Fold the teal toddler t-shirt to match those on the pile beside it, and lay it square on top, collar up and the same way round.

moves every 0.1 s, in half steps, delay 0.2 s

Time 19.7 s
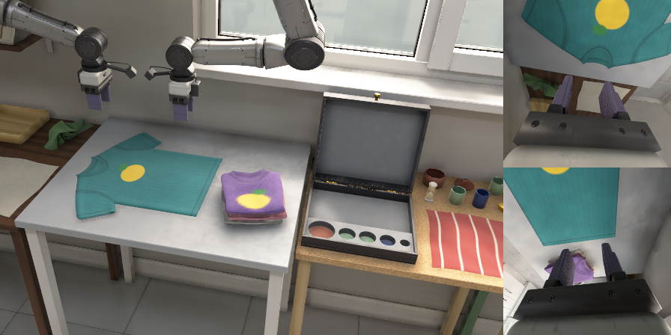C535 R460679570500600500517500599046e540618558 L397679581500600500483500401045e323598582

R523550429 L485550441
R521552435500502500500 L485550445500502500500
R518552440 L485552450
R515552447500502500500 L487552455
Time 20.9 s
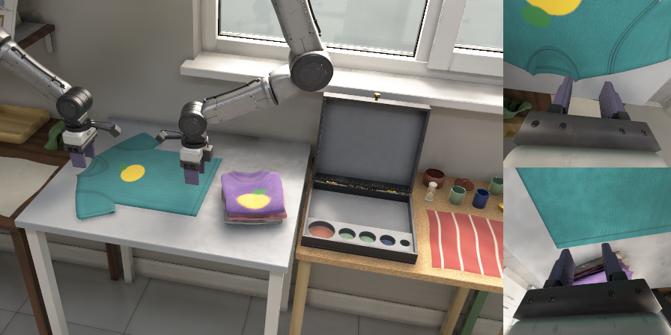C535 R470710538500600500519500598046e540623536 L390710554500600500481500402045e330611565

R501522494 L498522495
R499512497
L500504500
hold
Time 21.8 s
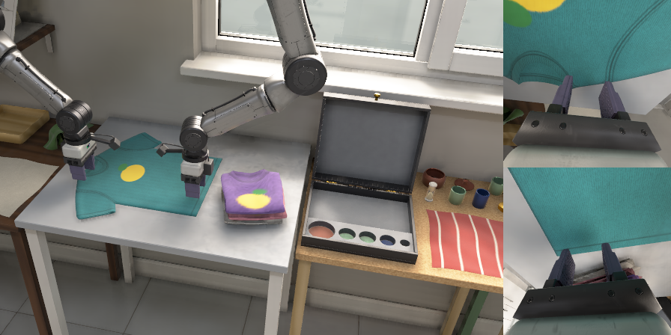C535 R471718535500600500519500598046e537624535 L389718551500600500481500402045e333614563

R500520500 L500520500
R500524500 L500524500
R499526502 L502526501500502500500
R499526502 L500526500
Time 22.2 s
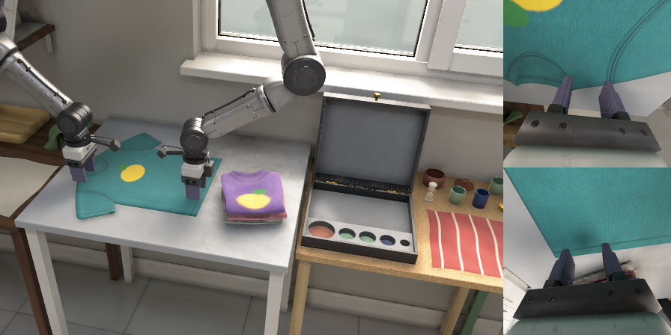C535 R471721535500600500519500598046e536625534 L389721551500600500481500402045e335615563

R500522500 L500522500
R500516500 L500516500
hold
hold
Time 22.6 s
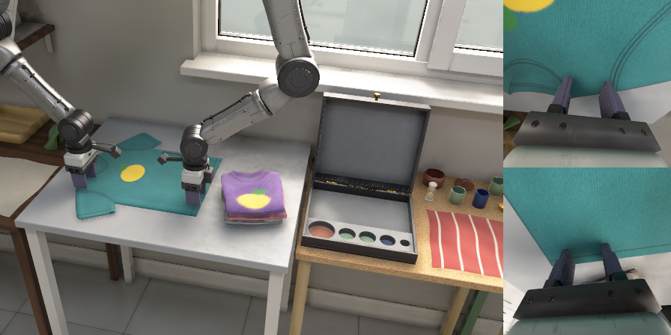C535 R471726535500600500519500598046e533626534 L389726551500600500480500402045e338617562

hold
R500502500 L500502500
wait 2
R500504500 L500504500
R500506500 L500506500
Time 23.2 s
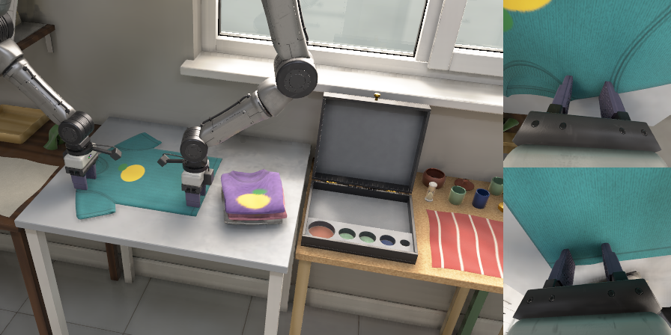C535 R471727535500600500519500598046e532626534 L389727551500600500480500402045e339617562

hold
hold
R500506500499500502493 L500506500500500500495
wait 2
R500506500500500500504
R500506500500500500514
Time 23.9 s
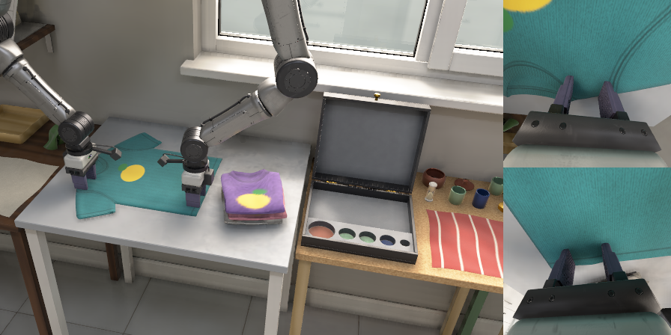C535 R471727535500600500519500598046e532626534 L389727551500600500480500402043e339617562

hold
R501506498500500500496 L500506500499500502495
hold
hold
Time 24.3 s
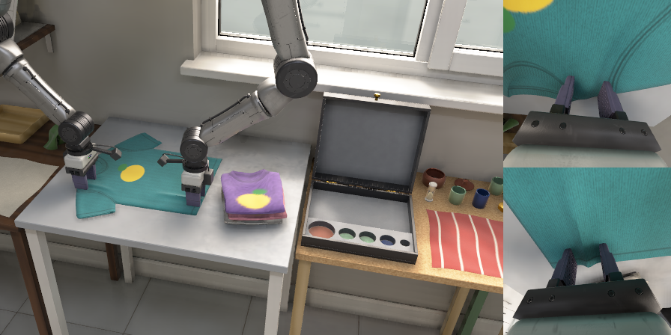C535 R471727535500600500519500598044e532626534 L389727551500600500481500402037e339617562

hold
hold
hold
R503506499500500500495 L498506499500500500495
hold
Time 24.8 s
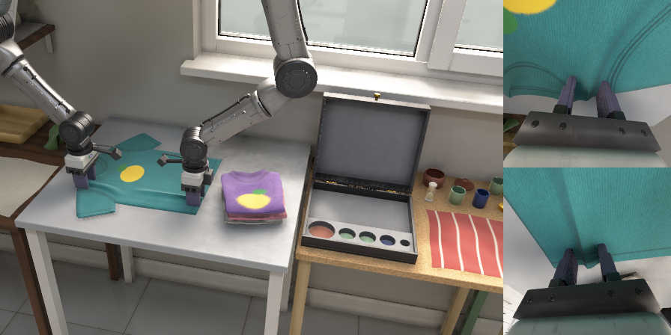C535 R471727535500600500519500598036e532626534 L389727551500600500480500402036e339617562

hold
hold
R503506499500500500495 L500506500500500500495
hold
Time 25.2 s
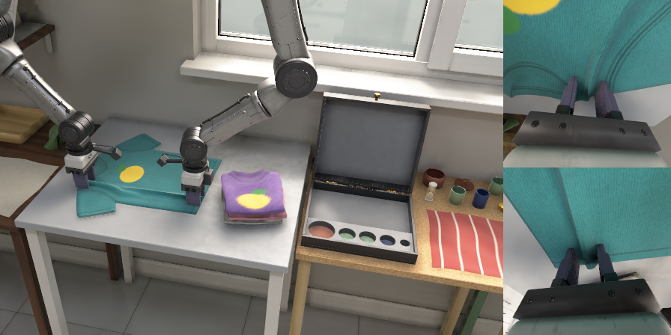C535 R471727535500600500519500598031e532626534 L389727551500600500480500402031e339617562

hold
hold
R503506499500500500495 L498506499499500502495
hold
hold
